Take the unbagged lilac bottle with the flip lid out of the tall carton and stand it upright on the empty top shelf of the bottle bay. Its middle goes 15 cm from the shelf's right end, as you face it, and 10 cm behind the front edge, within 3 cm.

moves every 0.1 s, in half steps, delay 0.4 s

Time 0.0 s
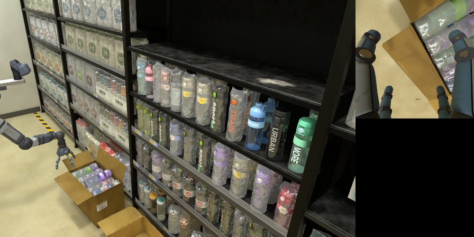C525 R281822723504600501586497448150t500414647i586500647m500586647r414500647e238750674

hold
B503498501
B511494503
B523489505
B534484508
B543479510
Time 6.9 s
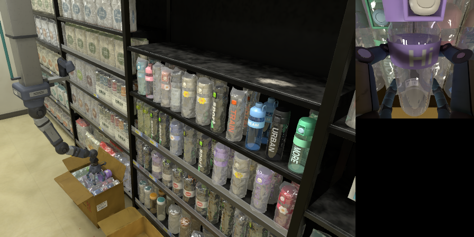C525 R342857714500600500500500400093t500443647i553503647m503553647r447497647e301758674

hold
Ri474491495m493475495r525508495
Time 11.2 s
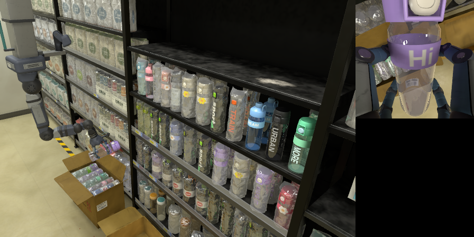C525 R373767684534593511459526412093t500444647i553502647m503553647r447499647e289721657

R553416447503516482500
R553416447503516482500
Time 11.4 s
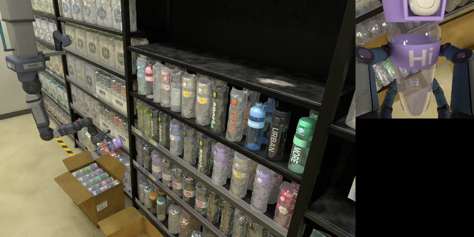C525 R377760680539592511455529415093t500444647i553502647m503553647r447499647e291721657

R553418449501516482500
R553418449501516482500
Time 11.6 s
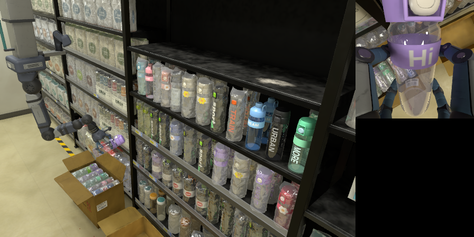C525 R383751674546589509452533419093t500444647i553502647m503553647r447499647e294720657

R553418449501514482500
R553418449501512482500
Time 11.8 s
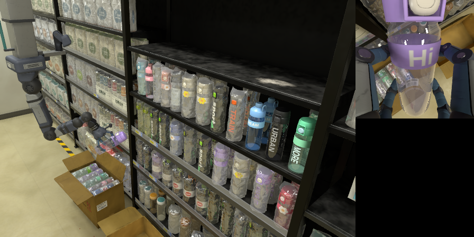C525 R389742668552585507450537422093t500444647i553502647m503553647r447499647e298719657

R553418449499512480500
R553418449499512480500
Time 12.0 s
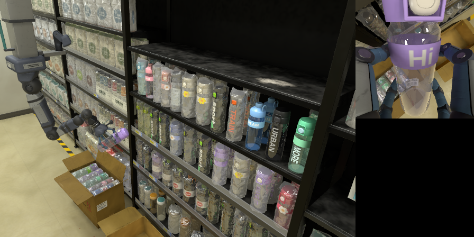C525 R395733663558582504448541425093t500444647i553502647m503553647r447499647e304718656

R551418449499512482500
R553418449499512482500
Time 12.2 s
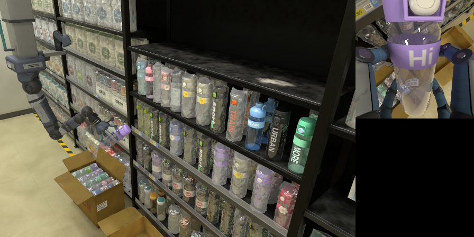C525 R402722656564576501447546429093t500444647i553502647m503553647r447499647e310716655

R553418449499510482500
R551418451497510482500
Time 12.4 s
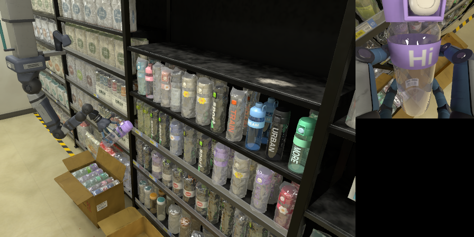C525 R408713650570571498447550431093t500444647i553502647m503553647r447499647e315714653

R547426455497510482500
R540436461499508484500
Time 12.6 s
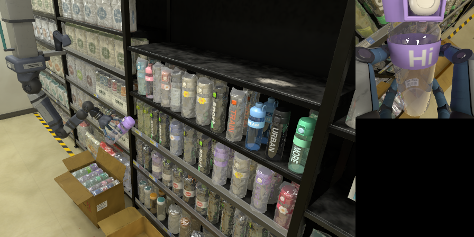C525 R412706646573568496447552433093t500444647i553502647m503553647r447499647e322711651

R525460476499504490500
R509482489
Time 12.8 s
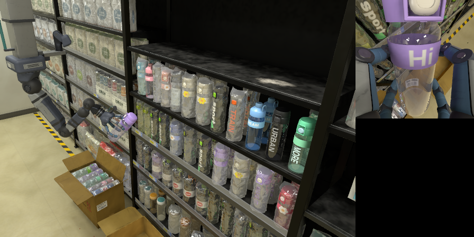C525 R419695639578562491449555435093t500444647i553502647m503553647r447499647e328707649

hold
hold
